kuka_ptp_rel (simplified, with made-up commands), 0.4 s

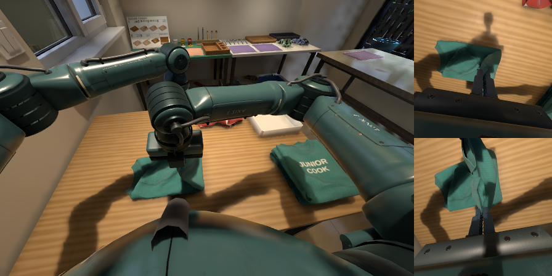R joints 85 14 -81 118 -103 99 105, 347 20 977, 21 4 -98, -5 -100 -5, 4. L joints 94 9 -91 72 96 -95 -120, 497 10 977, -7 5 -100, -6 -100 -5, 4. Torso joints 383. Base. Head -10 46. Camera 109 -12 1312, 68 -12 -72, -17 -99 0

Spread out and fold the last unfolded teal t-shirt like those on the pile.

R: PTP_REL {A1 0.03, A2 -0.22, A3 -0.04, A4 -0.18, A5 0.00, A6 0.05, A7 0.03}
R: GRIP(1.1)
L: PTP_REL {A1 -0.02, A2 0.21, A3 0.03, A4 0.18, A5 0.01, A6 0.05, A7 -0.02}
L: GRIP(0.7)
SET_base({forward 0.0, left -0.7, turn_left -0.02})
